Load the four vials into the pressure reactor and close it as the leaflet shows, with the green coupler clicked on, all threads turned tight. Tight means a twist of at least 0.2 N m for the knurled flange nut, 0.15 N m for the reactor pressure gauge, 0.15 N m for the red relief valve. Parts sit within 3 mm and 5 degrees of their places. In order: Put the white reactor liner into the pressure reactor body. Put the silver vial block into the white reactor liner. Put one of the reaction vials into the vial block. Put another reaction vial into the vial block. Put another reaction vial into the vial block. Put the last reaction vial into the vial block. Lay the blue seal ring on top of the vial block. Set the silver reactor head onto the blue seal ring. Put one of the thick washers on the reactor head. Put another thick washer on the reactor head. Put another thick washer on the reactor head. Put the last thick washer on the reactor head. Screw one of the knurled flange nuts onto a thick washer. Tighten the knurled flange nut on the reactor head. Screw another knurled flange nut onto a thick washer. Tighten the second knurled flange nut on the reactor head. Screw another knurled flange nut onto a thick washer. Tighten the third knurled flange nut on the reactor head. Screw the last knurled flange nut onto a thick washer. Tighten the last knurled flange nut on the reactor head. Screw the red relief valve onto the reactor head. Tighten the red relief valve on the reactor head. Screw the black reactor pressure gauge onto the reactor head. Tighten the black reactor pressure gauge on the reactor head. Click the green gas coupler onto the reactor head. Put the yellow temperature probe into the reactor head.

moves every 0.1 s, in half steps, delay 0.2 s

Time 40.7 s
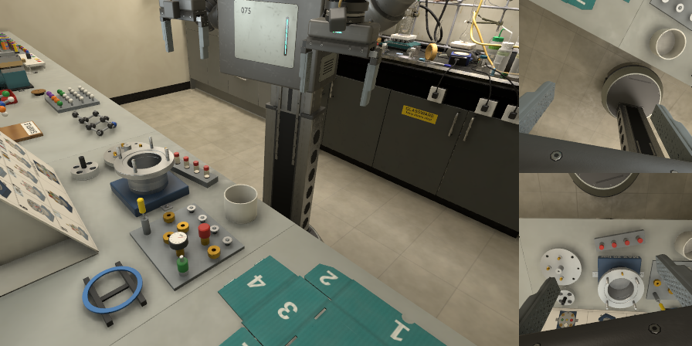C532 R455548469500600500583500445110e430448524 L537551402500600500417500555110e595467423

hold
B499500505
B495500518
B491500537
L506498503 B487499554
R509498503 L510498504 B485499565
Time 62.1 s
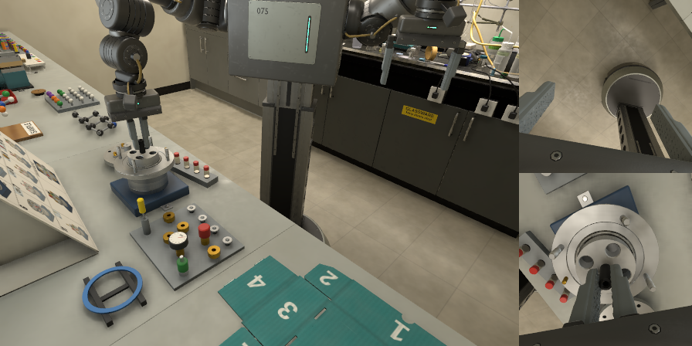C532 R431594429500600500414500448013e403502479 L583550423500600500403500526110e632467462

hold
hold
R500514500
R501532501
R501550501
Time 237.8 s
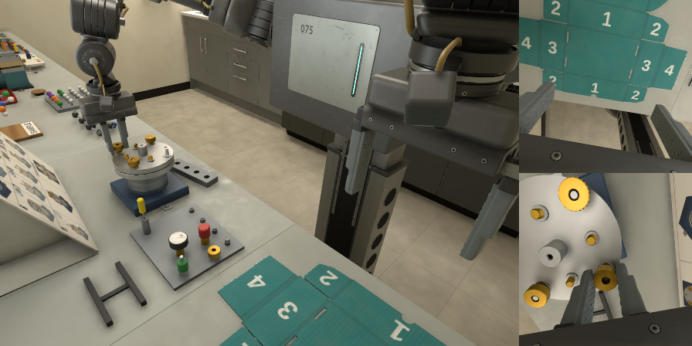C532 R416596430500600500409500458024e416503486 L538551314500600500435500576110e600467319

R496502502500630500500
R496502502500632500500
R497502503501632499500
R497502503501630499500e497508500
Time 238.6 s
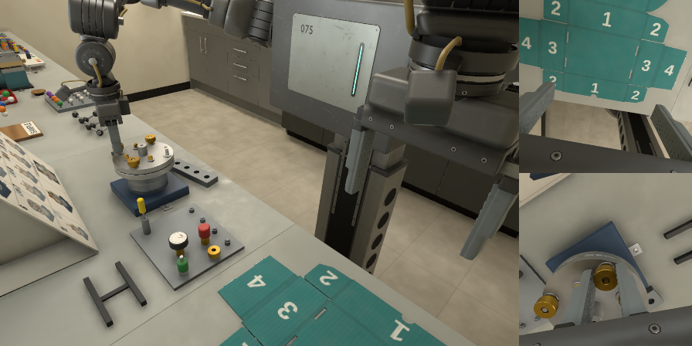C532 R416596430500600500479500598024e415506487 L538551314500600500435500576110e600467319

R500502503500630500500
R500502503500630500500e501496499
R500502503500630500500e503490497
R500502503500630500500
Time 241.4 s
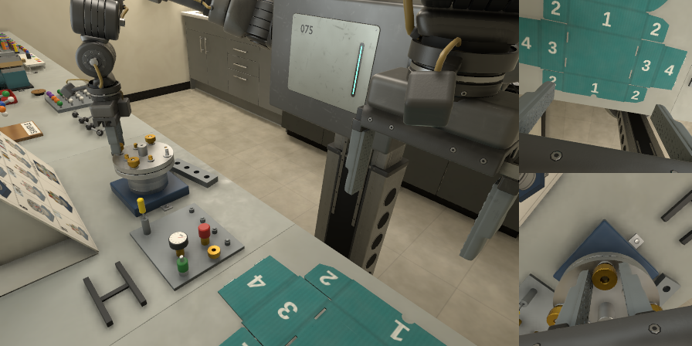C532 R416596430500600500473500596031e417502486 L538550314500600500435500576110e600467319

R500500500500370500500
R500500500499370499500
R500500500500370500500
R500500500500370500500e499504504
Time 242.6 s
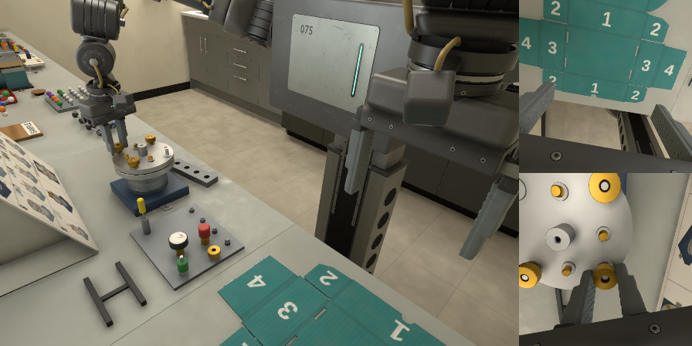C532 R416596430500600500444500417024e417501486 L538550314500600500435500576110e600467319

R500500500500598500500
R500500500500624500500
R500500500500628500500e497510506
R500500500500630500500
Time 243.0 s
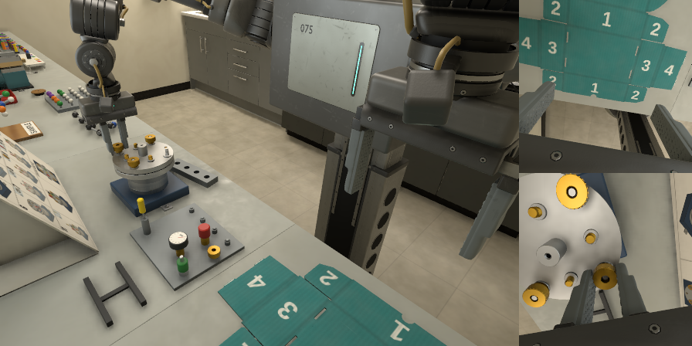C532 R416596430500600500409500458024e416502486 L538550314500600500435500576110e600467319

R500500500500632500500
R499500499500630500500
R499500499500630500500e497510500
R497500500500630500500
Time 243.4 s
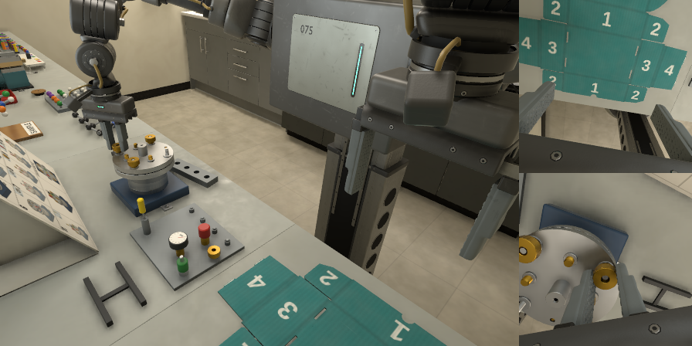C532 R416596430500600500411500545024e416505487 L538550314500600500435500576110e600467319

R497500500500630500500
R497500500500630500500e499506501
R497500500500630500500e503490497
R497500500500632500500
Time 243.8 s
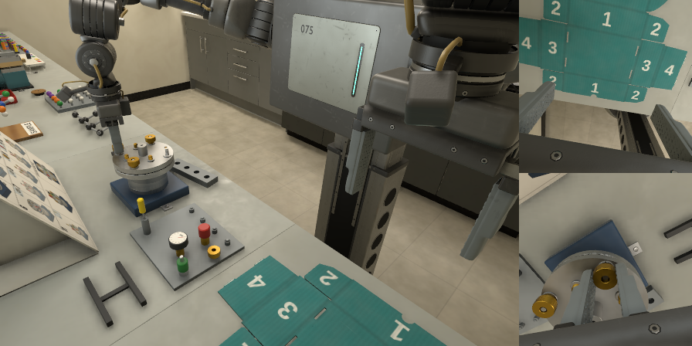C532 R416596430500600500479500598024e415507488 L538551314500600500435500576110e600467319

R497500500500630500500e500500500
R499500501500630500500
R499500501500628500500e500502500
R499500501500630500500e503490497
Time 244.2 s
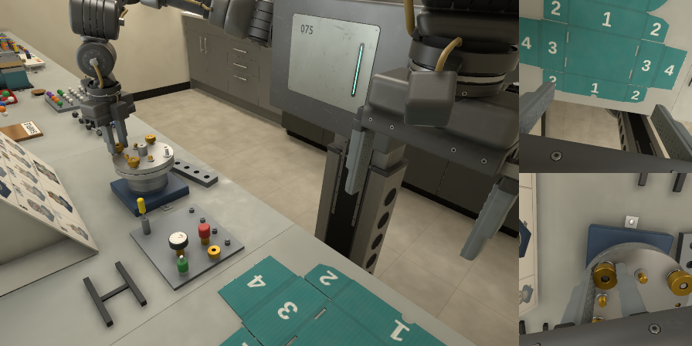C532 R416596430500600500563500577024e415507487 L538551314500600500435500576110e600467319

R499500501500630500500
R499500501500630500500e500502500
R499500501500630500500
R499500501500630500500e500500500
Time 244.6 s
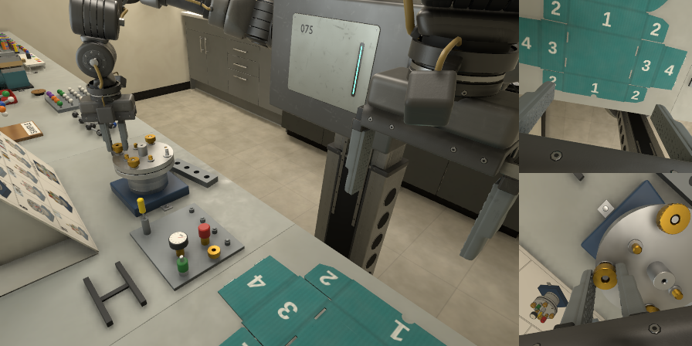C532 R416596430500600500600500510024e415506487 L538551314500600500435500576110e600467319

R499500501500620500500e501490501
R500500503500580500500
R500500503500534500500
hold
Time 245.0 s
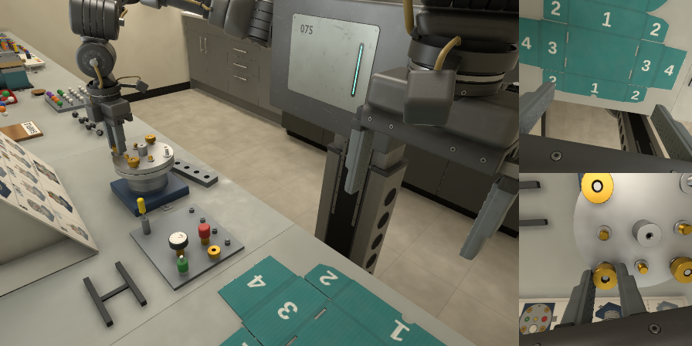C532 R416596430500600500570500429024e415506487 L538550314500600500435500576110e600467319

hold
R500500503500500500510
R500500503500500500507
hold
R500500500
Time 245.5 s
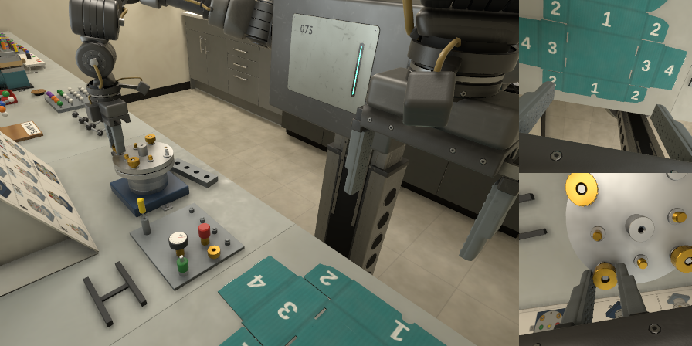C532 R416596430500600500568500426030e415506487 L538551314500600500435500576110e600467319

R500500500500490500500
R501500499500450500500e503490497
R501500499500404500500
R500498500500376500500
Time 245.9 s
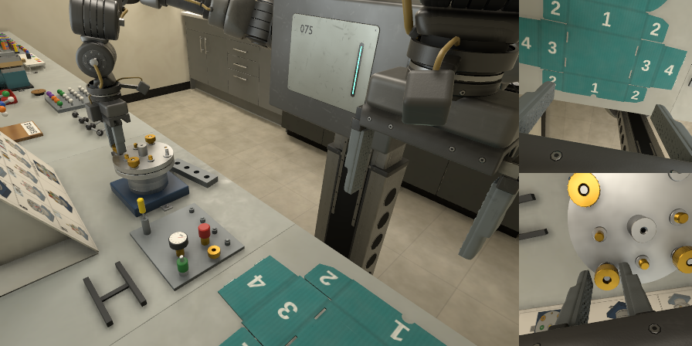C532 R416596430500600500571500430031e416506487 L538550314500600500435500576110e600467319

R500500500500370500500e504488496
R500500500500370500500
R500500500500372500500
R500500500500370500500e504486496
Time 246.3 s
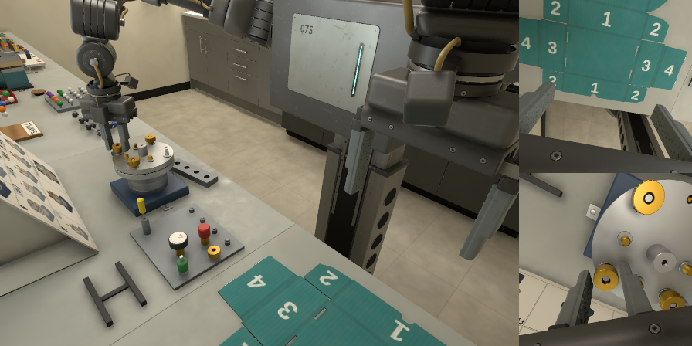C532 R416596430500600500600500506031e416503486 L538551314500600500435500576110e600467319

R500500500500370500500
R500498500500370500500e500500500
R500500500500370500500
R499500501500370500500
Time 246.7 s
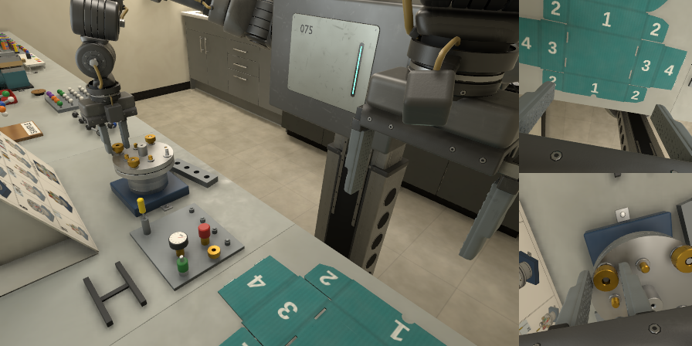C532 R416596430500600500567500574031e417501486 L538550314500600500435500576110e600467319

R500500500499372501500
R500500500500370500500e499502501
R501500501500368500500
R500500500500370500500
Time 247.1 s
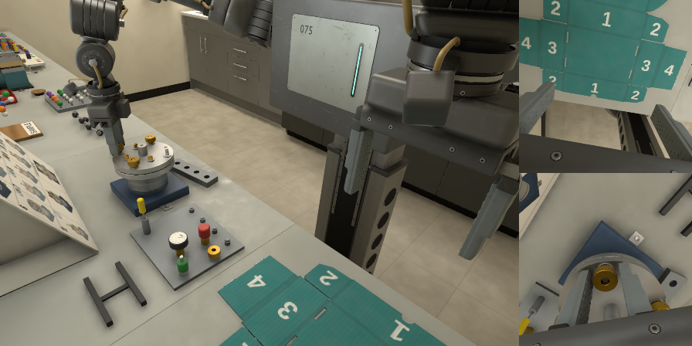C532 R416596430500600500484500599031e417502486 L538550314500600500435500576110e600467319

R500498500500370500500
R500498500500372500500e499502501
R500500500500370500500
R500502500500370500500
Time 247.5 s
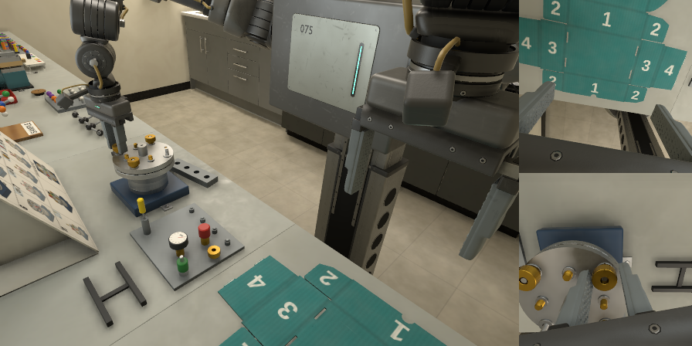C532 R416596430500600500408500539031e417501486 L538550314500600500435500576110e600467319

R500500500500370500500
R500498500499370499500
R501500501499380499469e499508504
R501500501500420500500
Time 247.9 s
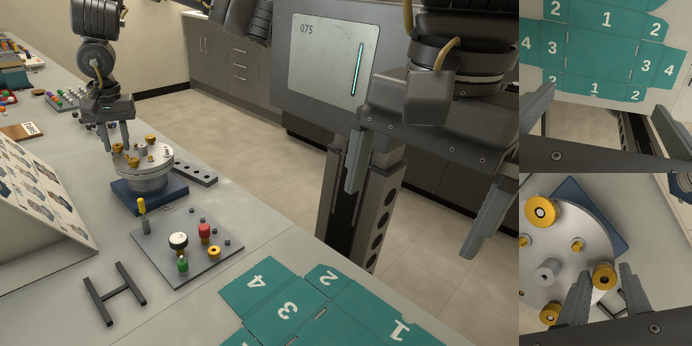C532 R416596430500600500412500452031e417501485 L538550314500600500435500576110e600467319

R501500501500464500500
R499498499
hold
hold
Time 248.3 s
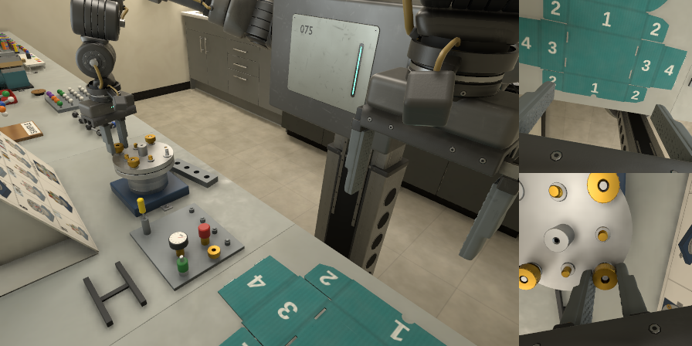C532 R416597430500600500444500417024e417502486 L538550314500600500435500576110e600467319

R500498500500510500500
R500498500500550500500
R500498500500596500500
R500500500500624500500
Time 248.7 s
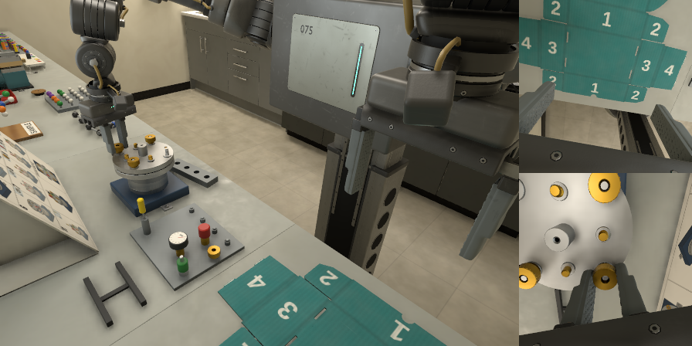C532 R416597430500600500439500420024e416503486 L538550314500600500435500576110e600467319

R500500500500630500500
R500500500500630500500e497510503
R500500500500630500500
R499500499500630500500
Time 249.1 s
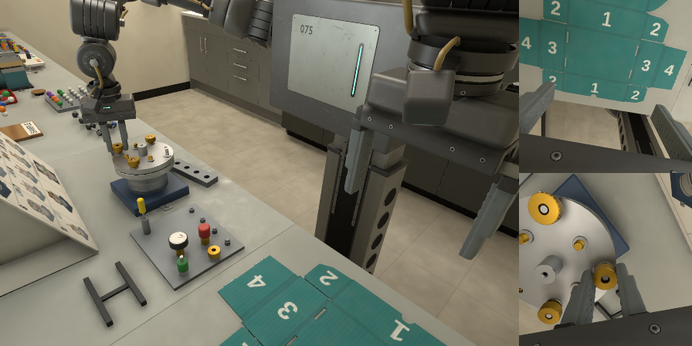C532 R416597430500600500400500491024e416506487 L538550314500600500435500576110e600467319

R499500499500630500500
R497500500500630500500e501492499
R497500500500630500500e504484496
R497500500500630500500
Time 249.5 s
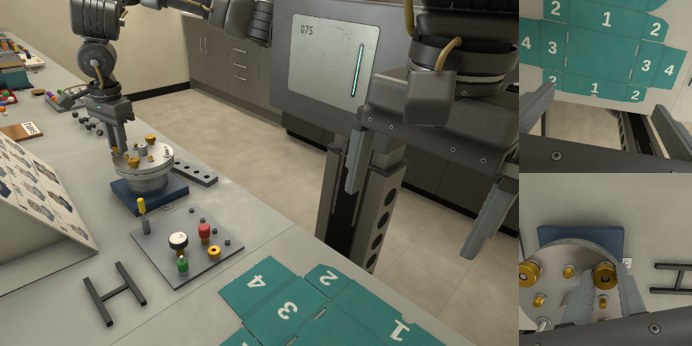C532 R416597430500600500423500564024e415508487 L538550314500600500435500576110e600467319

R497500500500632500500
R497500500500632500500e499506499
R497500500500630500500e503488497
R496500502500630500500
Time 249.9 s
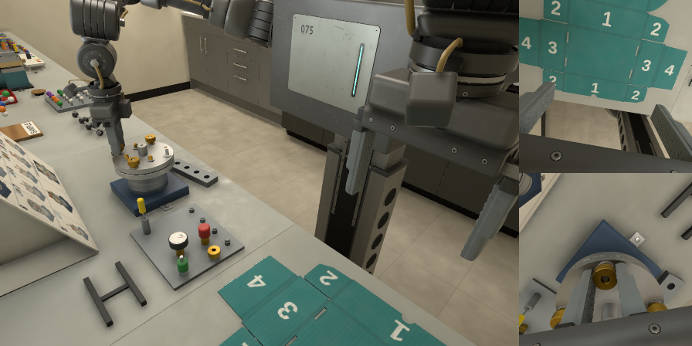C532 R416597430500600500512500599024e415507487 L538551314500600500435500576110e600467319

R497500503500630500500e500500503
R497500503500630500500
R497500503500630500500e499502504
R497500503500630500500e503490500
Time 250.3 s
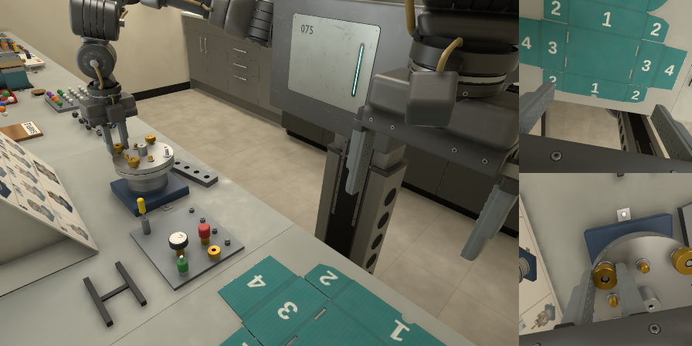C532 R416597430500600500586500552024e415507487 L538551314500600500435500576110e600467319

R499500501500630500500
R499500501500630500500e499502504
R500500503500622500510
R500500503500582500507
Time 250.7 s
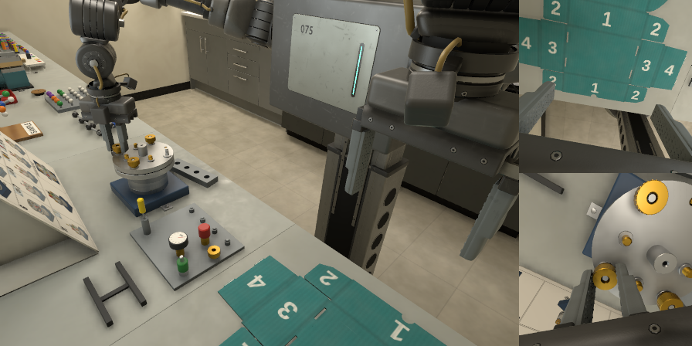C532 R416597430500600500594500466024e415507487 L538551314500600500435500576110e600467319

R500500503500534500500
hold
R501498499500492500500
R501500499500450500500e501492501
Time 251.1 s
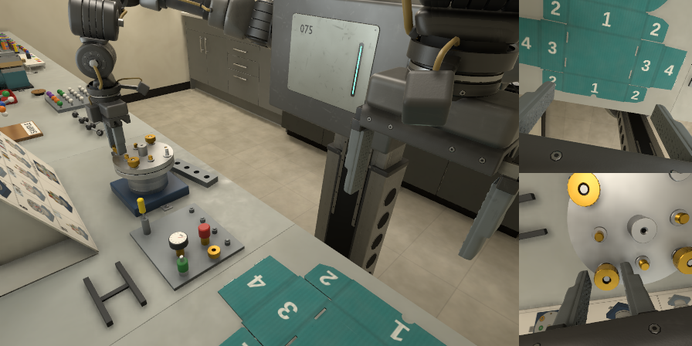C532 R416597430500600500568500427031e415508487 L538550314500600500435500576110e600467319

R500500500500404500500
R500500500500374500500e504486496
R500498500500370500500
R500500500500368500500
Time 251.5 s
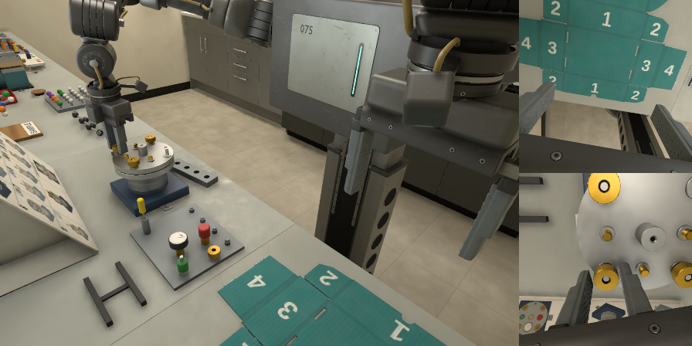C532 R416597430500600500592500461031e415506487 L538551314500600500435500576110e600467319

R500500500500370500500e504486498
R500500500500370500500
R500498500500370500500
R501500501500368500500e504486496
